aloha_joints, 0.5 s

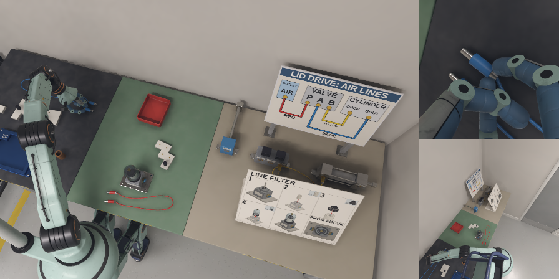R joints -31 44 60 -28 83 -48, 525 215 15, -1 -45 -90, 5 89 -45, 21, tips 0 28 101, 12 6 145, -13 6 145. Torso joints 154. Base. Camera -14 -581 1408, 37 11 -92, 28 -96 0
[-0.546, 0.767, 1.042, -0.486, 1.455, -0.836, 0.15, 0.000, 0.028, 0.101, 0.012, 0.006, 0.145, -0.013, 0.006, 0.145, 0.154, 0.000, 0.000, 0.000]

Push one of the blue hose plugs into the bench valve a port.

[-0.541, 0.781, 1.051, -0.485, 1.440, -0.834, 0.01, 0.000, 0.028, 0.102, -0.006, -0.004, 0.133, 0.005, -0.003, 0.134, 0.154, 0.000, 0.000, 0.000]
